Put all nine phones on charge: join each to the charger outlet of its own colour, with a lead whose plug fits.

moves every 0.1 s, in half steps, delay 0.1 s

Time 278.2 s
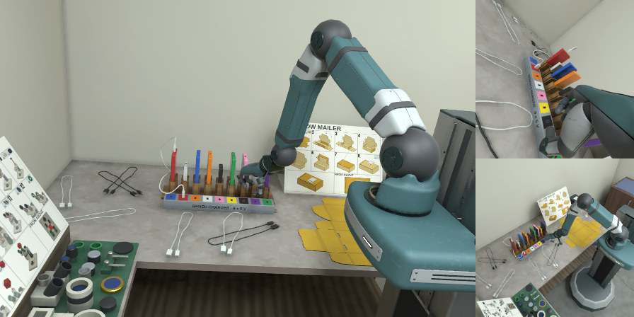C521 R527650559506597522431488571018t517524607i517570608m506543574e560518506

B490500500
B476500500
B462500500
B454500499
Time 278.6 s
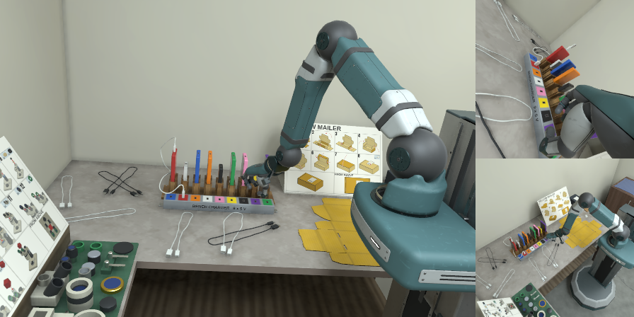C521 R533650559507597522431488571018t517524607i517570608m506543574e565518506

B455500499
B465500499
B481500500
hold
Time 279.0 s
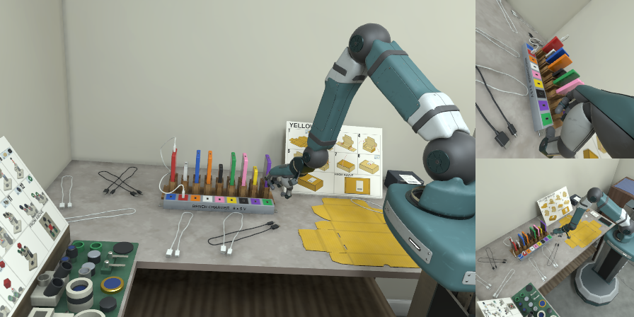C521 R552650561506597522431488572018t517524607i517570608m506543574e584518507

hold
hold
hold
hold
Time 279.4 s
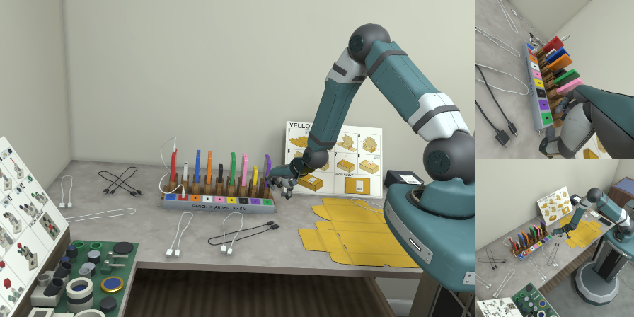C521 R551650560506597522431488572018t517524607i517570608m506543574e585518507

hold
hold
hold
R500504500
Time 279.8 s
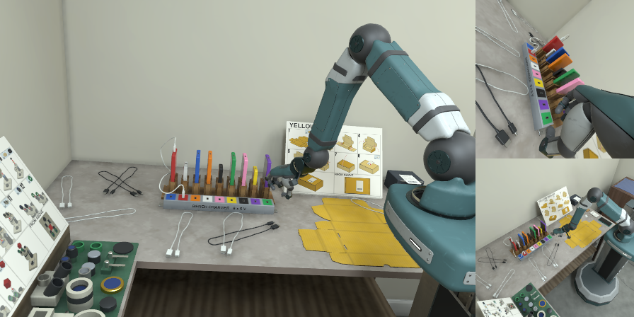C521 R552650560506597522431488572018t517524607i517570608m506543574e585518507

R498530499505492496500
R496554499510486493500
R496556501510486493500
R496544501508490493500
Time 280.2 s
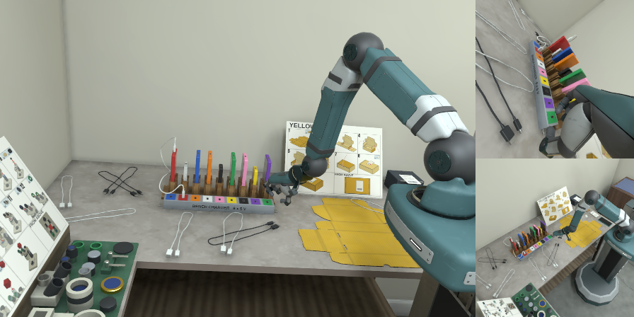C521 R551658561508596527426488567018t517524607i517570608m506543574e583523510

R498522499505494496500
hold
hold
R500500500
R499498496498500501500t499495500i499506500
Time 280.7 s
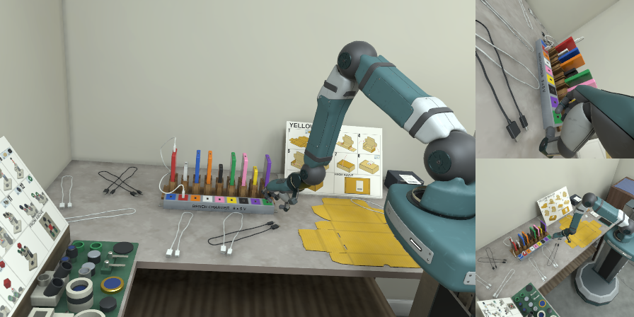C521 R551662561509595530424487563018t517524607i517570608m506543574e581529512

R491488469490504503500t498488507i498516511
R483478442481506506500t498484514i498515515
R482474430477508507500t498485515
R483472428476508505500i500506506
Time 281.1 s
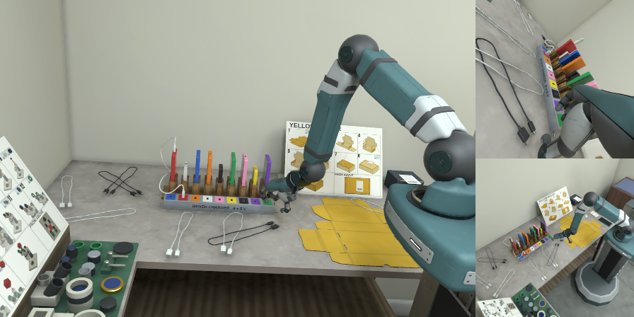C521 R548659552507597521426491567038t516511617i515585620m506543574e580525509

R487472427476508503500
R489474426476510503500t500499501
R491474426475512501500
R492474431477510500500
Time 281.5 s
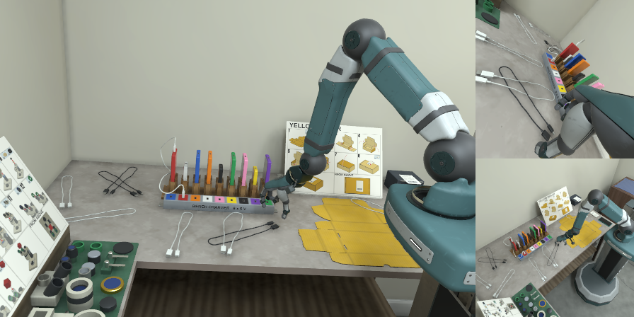C521 R546653536505600503431501572047t515505623i515589624m506543574e579515501

R495484456485506500500
hold
hold
hold
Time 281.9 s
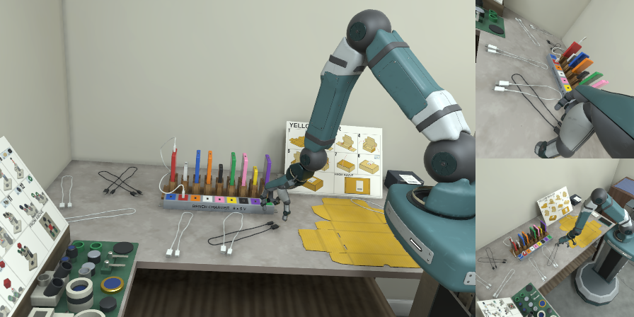C521 R545650528505600494434508575047t515504623i515589624m506543574e579510495

B501500500
B509500500
B523500500
B538500499
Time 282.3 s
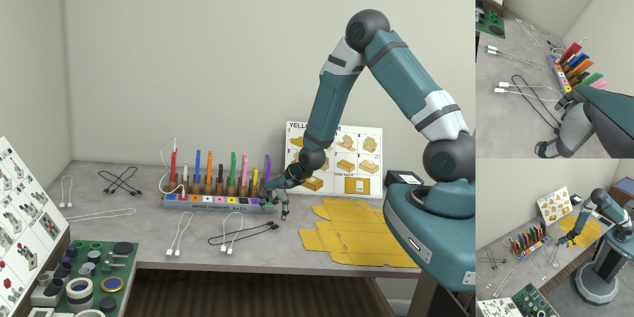C521 R543650528505600494434508575047t515504623i515589624m506543574e577510495

R494502500 B549500499
B554500499
B553500499
B546500500
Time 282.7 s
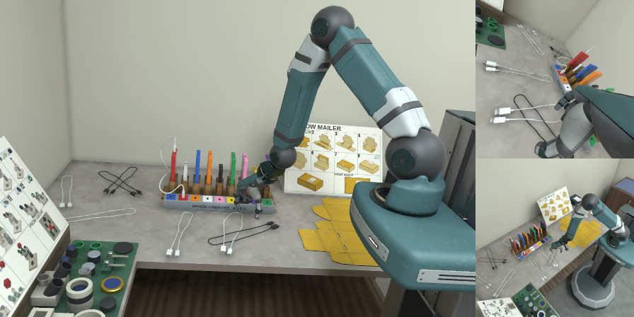C521 R521650527505600494434508575047t515504623i515589624m506543574e557510494

B535500500
B521500500
hold
hold
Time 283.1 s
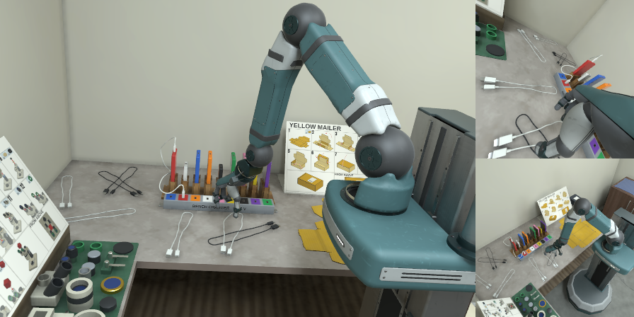C521 R507650526505600494434508575047t515504623i515589624m506543574e542510493

hold
hold
hold
hold
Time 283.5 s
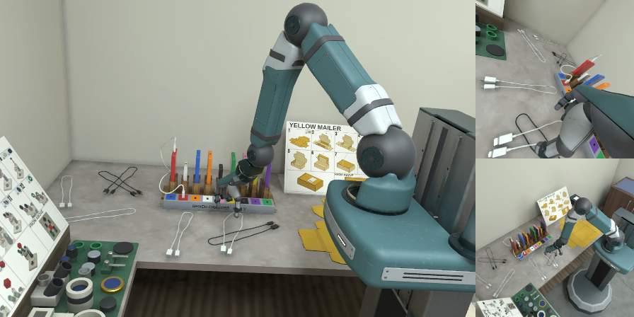C521 R508650526505600494434508575047t515504623i515589624m506543574e542510493

hold
R529508471498500499500
R557518439497500497500
R567518430495502497500
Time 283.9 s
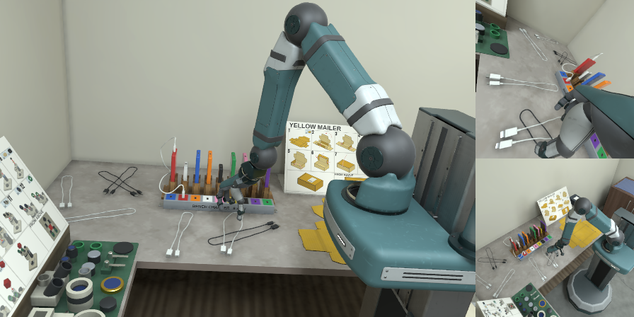C521 R512651522506600493434509575047t515504623i515589624m506543574e542510493

R562518436494502495500
R551516447
R538512460497500497500
R520506477
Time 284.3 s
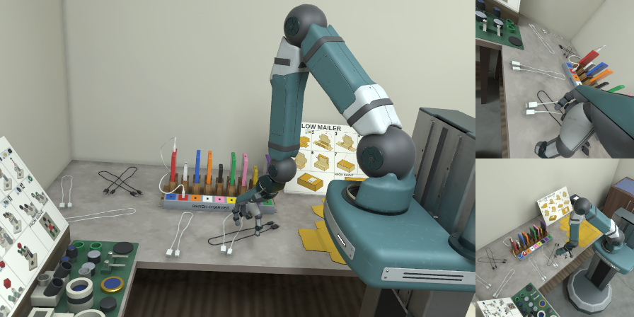C521 R525655509508599491435513575047t515504623i515589624m506543574e542511494

hold
hold
hold
hold
R484526482500492500500
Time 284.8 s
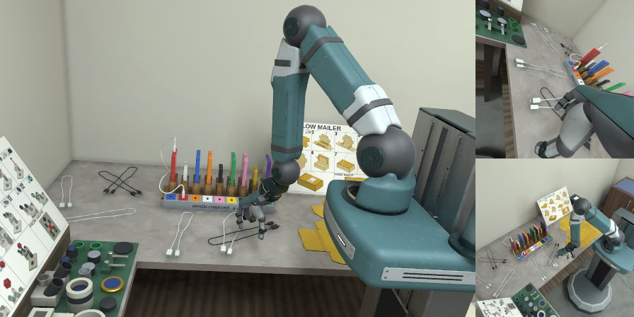C521 R526655507509599490435514575047t515504623i515589624m506543574e541511495

R468550463500484500500
R463554459499482498500
R470546463500484500500
R478536469500488500500
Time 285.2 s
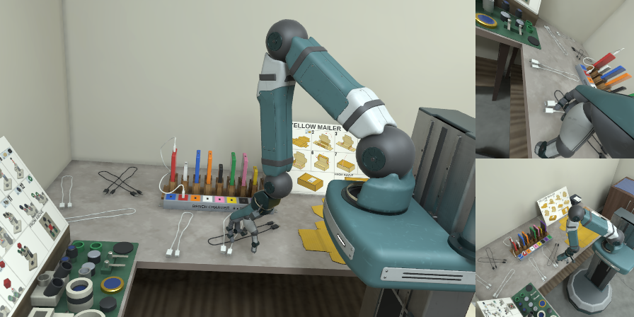C521 R520665500511599490428514567047t515504623i515589624m506543574e533520495

R482528476500492500500
R489524484500496500500
R496524493500498500500
R499518498
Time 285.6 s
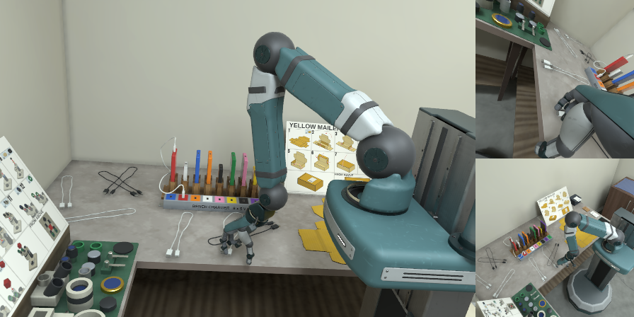C521 R517671496511599491424514563047t515504623i515589624m506543574e526527494

R501510502
R500504508500502500500
R502502514500504500500
R505500511500504500500
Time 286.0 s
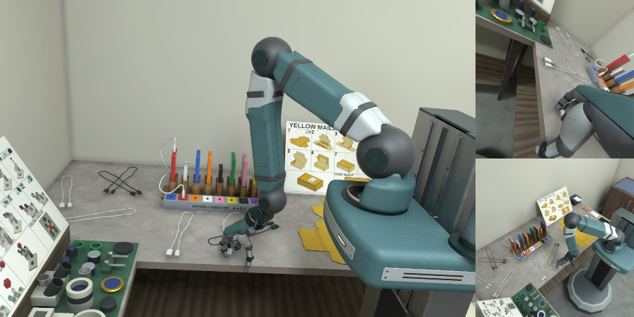C521 R518673497511599491424514564047t515504623i515589624m506543574e525530495

R508500506500504500500
R508500506500504500500
R509500510500504500500
R515500510500506500500
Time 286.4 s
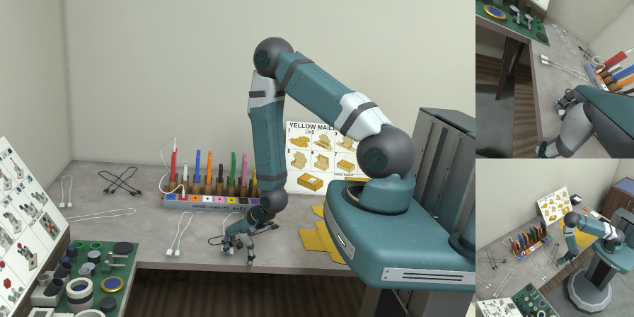C521 R519674499511599490426514566047t515504623i515589624m506543574e526530497

R525498507500508500500
R533498505500508500500
R532498503500508500500
R517496501
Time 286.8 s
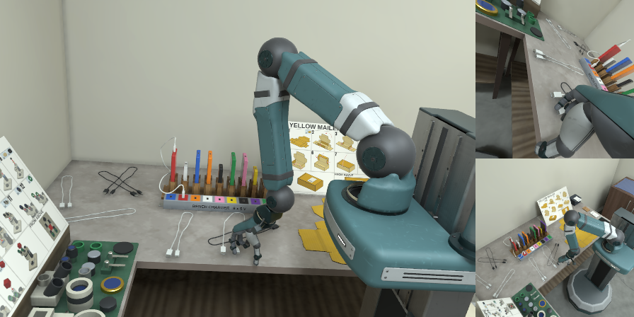C521 R525673500510599490430514570047t515504623i515589624m506543574e529531500

R502490501
R496480499500498500500
R493468498t500502498i500496495
R483444507496504501500t501508492i501488484
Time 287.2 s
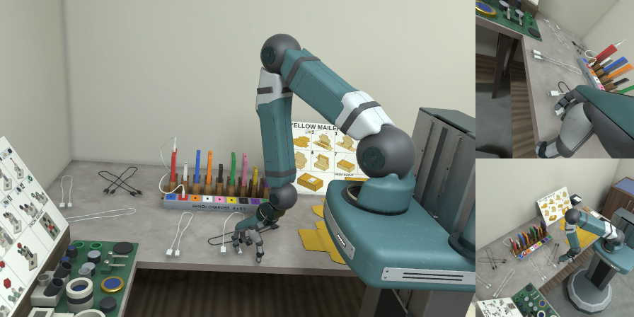C521 R525670500510599490431514571047t515504623i515589624m506543574e531528500

R478430517487516500500t501512484i501489484
R482454516477532499500t501511486i501491489
R488490510468548499500t500509490i501492496
R491508505465554496500t501508496i501495499
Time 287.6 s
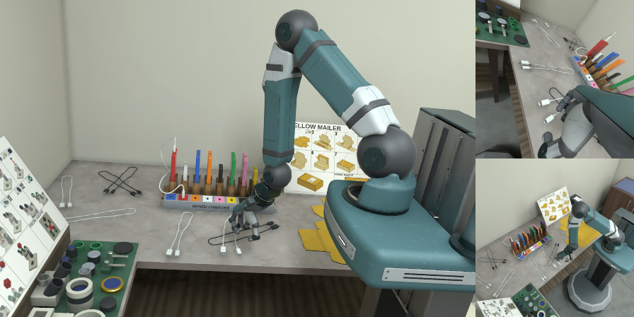C521 R521659502507597476444524579027t516517609i516576608m506543574e537514493

R491510505467556493500t501505499i501495500
R493510504471556492500
R494510502472558491500t500501500
R492510502474558489500
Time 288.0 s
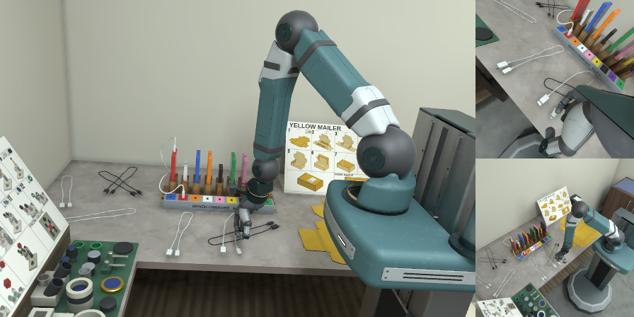C521 R519661502496588453483546587019t517523607i517570608m506543574e537514494

R492510502475558485500t500501500
R494510502476558482500t500500499i500499500
R492510500480558481500t500501500i499500500
R491510498483558478500
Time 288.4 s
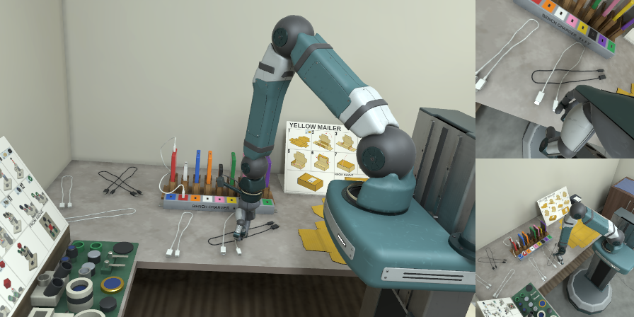C521 R517663501482579442526561575017t517524606i517569608m506543574e536517496

R491510497484558475500i500501500
R491508497488558472500
R488508495489556470500
R488508495492554467500
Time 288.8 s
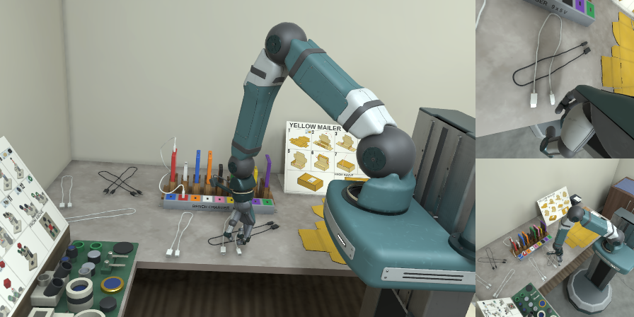C521 R515665501471578444566558547017t517524606i517570608m506543574e532521496

R488510495496554464500t500499500
R486508494499552461500
R486508494500550458500
R486508494503548455500
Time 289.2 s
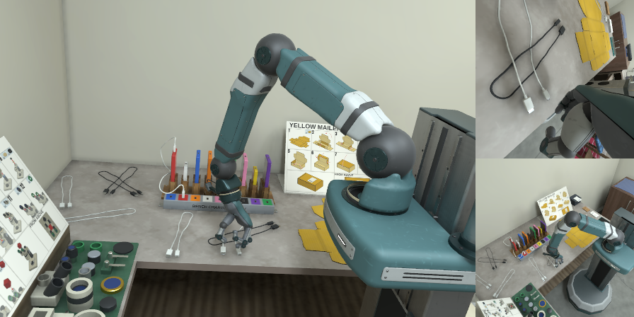C521 R512667500473584453592536513018t517524606i517570608m506543574e527528495

R486508496507546454500
R486508494511544453500
R486508494514538456500
R491504497509522472500
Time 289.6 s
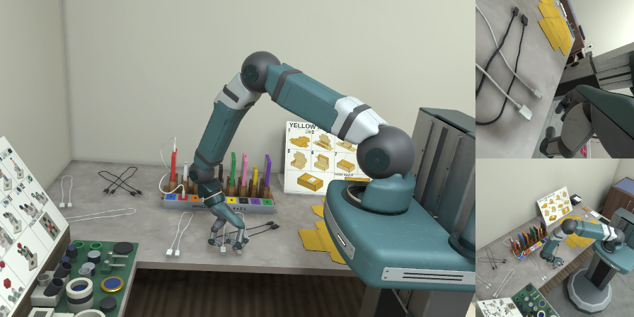C521 R509669499491594466598502481018t517524606i517570608m506543574e520539494

R498502501503508491500
hold
hold
hold
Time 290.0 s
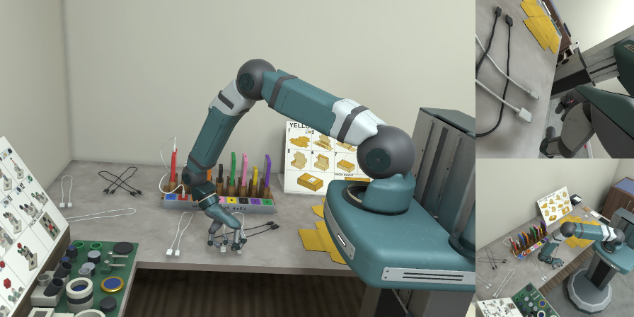C521 R509670499497595469597495474018t517524606i517570608m506543574e517543493

hold
R495510526492498502500t500502499i500498499
R492522550487498504500t501508498i501493498m500500498
R494526550488500503500t500504499i500496499m500501500
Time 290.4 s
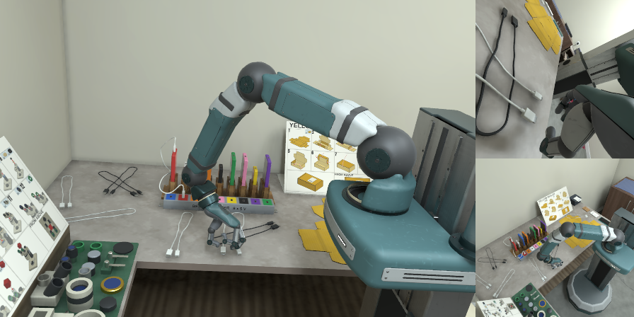C521 R508671503496594465597495475017t517524606i517569607m506543574e518545495

R496524537492500502500t501509497i501492497m500500498
R499522517494500502500t500497501i500503501m500500502
R499520504
R498518501i499505502m500500502
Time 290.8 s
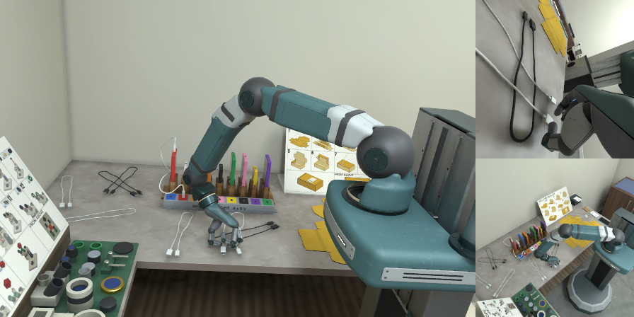C521 R507676509495591460597495476009t518530605i518565606m506543573e520555500

R498514501
hold
hold
Rt500504500i500495500
hold
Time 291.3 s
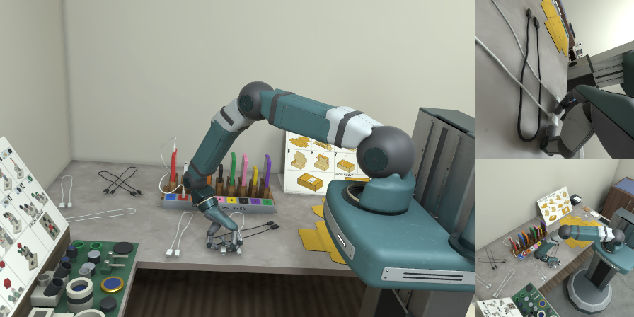C521 R507678509495592460597495476015t517526606i517568607m506543574e520558501

Rt500504500
R499500498500500500500t500503500i500495500
Ri500495500
Rt500502500
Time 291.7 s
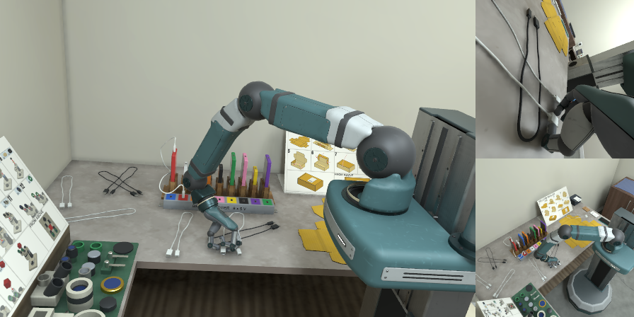C521 R507678509495592460597495476008t517530606i518563608m506543574e520558500

Ri500499500
Rt501504498i501495497m500500499
Rt501510495i502489494m500500497
Rt501515492i503485490
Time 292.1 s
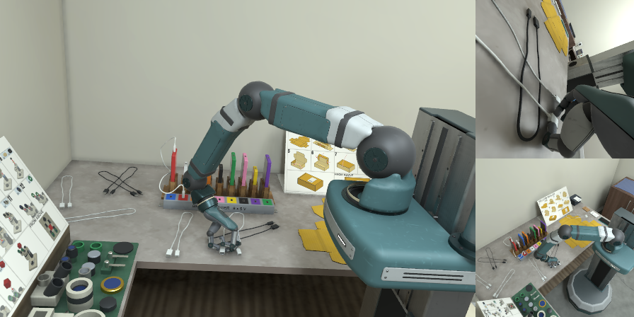C521 R507678509495592460597495476005t518532606i518561608m506543574e520558500

Ri503486492m500500497
Rt501516492i502484491m500500497
Ri500484491m500500497
Rt502515492m500500497
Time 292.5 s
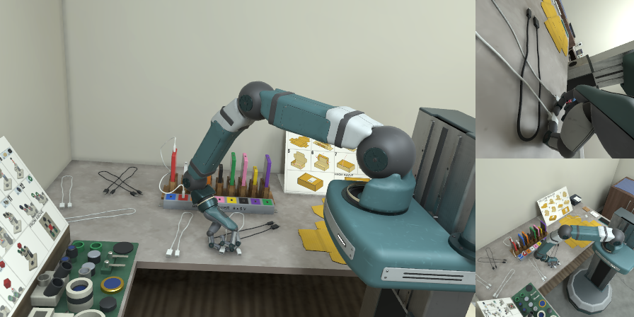C521 R507678509495592460597495476003t518533606i521560608m506543571e520558500

Rm500500497
hold
R500500500498498501500m500500497
R501500502490492503500
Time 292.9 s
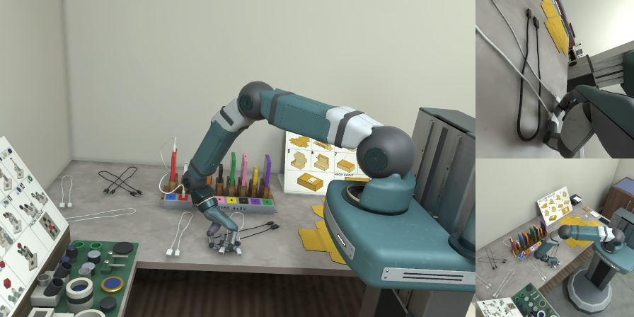C521 R507678509495592460597495476003t517533606i519560608m506543567e520558500

R501502502480486504500m500500497
R501502502476484505500
R501500502474484505500
R501500502474484504500m500501499
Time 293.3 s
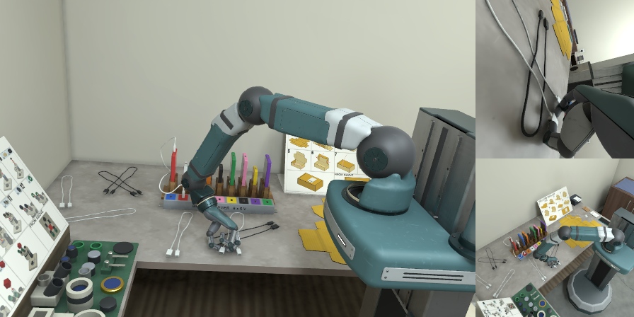C521 R507678509496586449599495485003t518533606i519560608m506543564e520562501

R501502502471484502500
R501502502471486502500
R501502504471488502500
R499502502471488500500
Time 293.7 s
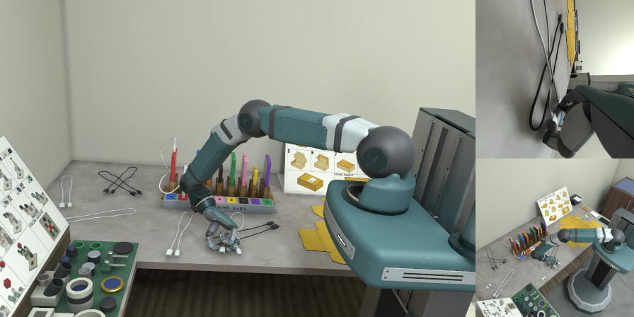C521 R507678509501573432600496498004t518533606i519560608m506544563e521571503

R499502502473490500500
R500502500484494501500
hold
hold
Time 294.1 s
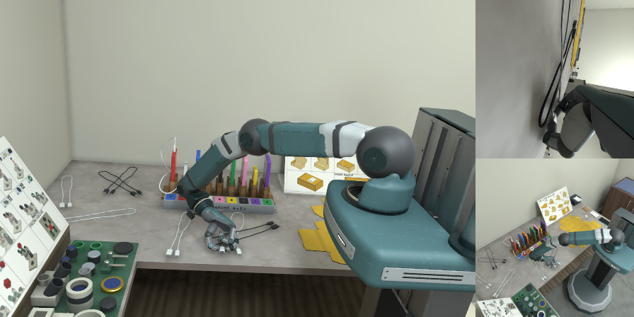C521 R507677509506560420600497505004t518533606i519560608m506544563e523582502

hold
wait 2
Rt503519489i504481487m500501500
R500500500t503524484i505476482
R500494500t504525483i506475481
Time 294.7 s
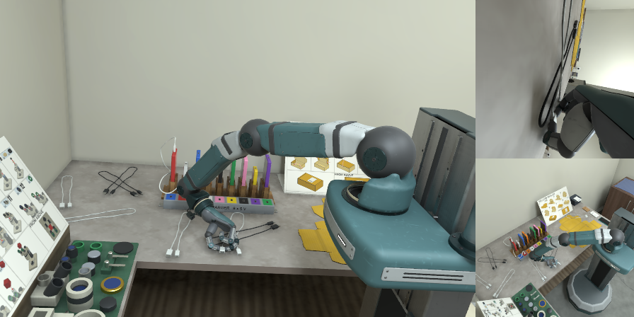C521 R507677509506560420600497505004t518533606i518560608m506545563e523582502

R500486500504502499500t503526483i506474481
R500464500513504500500t503527482
R501442502518506503500
R502430508511502516500t502527481i506475480
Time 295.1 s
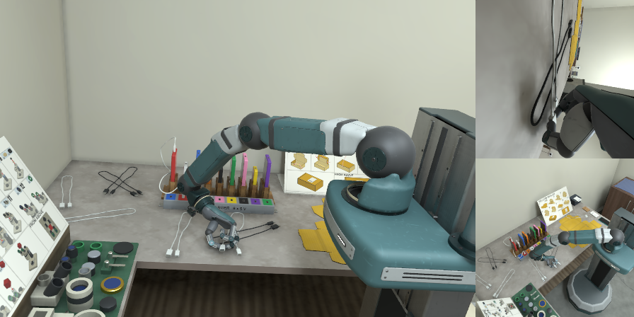C521 R507674509505563423600497504004t519533607i518559609m506545563e522575503

R503426516502494527500
R504422522497488532500
R504422522498486534500
R504426522499486532500
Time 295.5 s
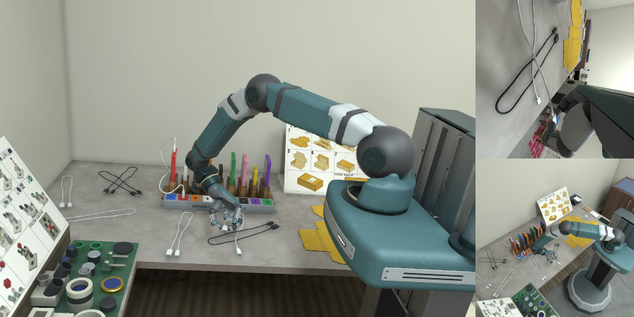C521 R508658512495567426599514507004t519533607i518559609m506545563e525550504

R502430522499484532500
R500436523501482531500
R502444520503482530500
R502448520502480529500
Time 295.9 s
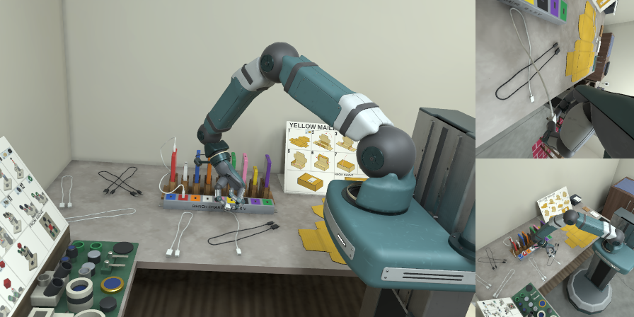C521 R508642517488564424591538518004t519533607i518559609m506545563e532531503

R500448521504478528500
R500448523506478527500
R502448522506478527500
R502448522508476527500
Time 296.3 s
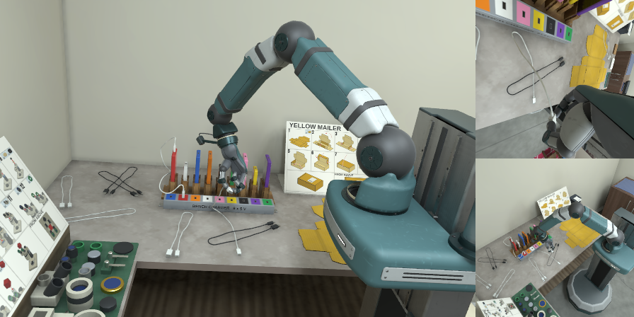C521 R509631522485564424576556533004t519533607i518559609m506545563e539519500

R502448520507476525500
R502448520509476522500
R502448520511476522500
R502448522513474521500
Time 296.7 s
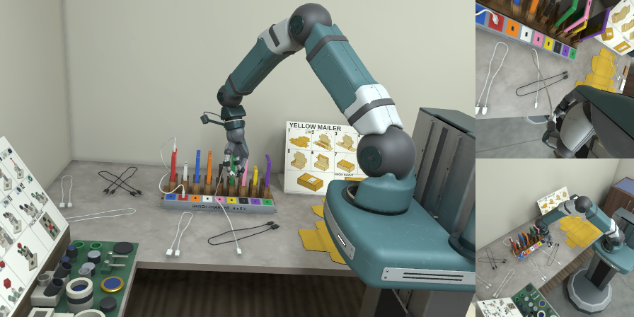C521 R509619527487566426557567549004t519533607i518559609m506545563e545509495

R502448522513474521500
R504448520512472519500
R502448520514472519500
R502448520516472518500
